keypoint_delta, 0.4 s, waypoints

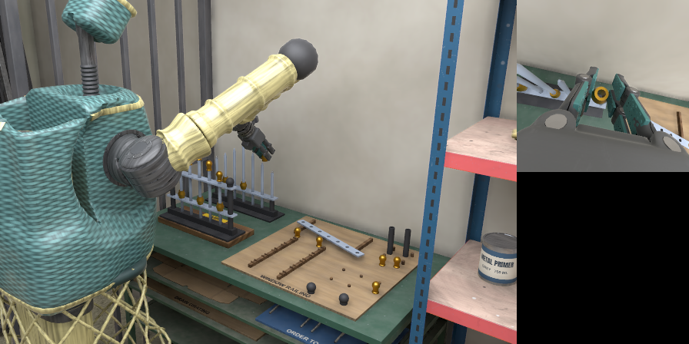R 31 645 2066, 47 71 53, 75 -1 -66, 27. Base. Camera 915, 0 33 94, 100 0 0

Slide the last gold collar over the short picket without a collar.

R491499516516501485477501521 B500500500
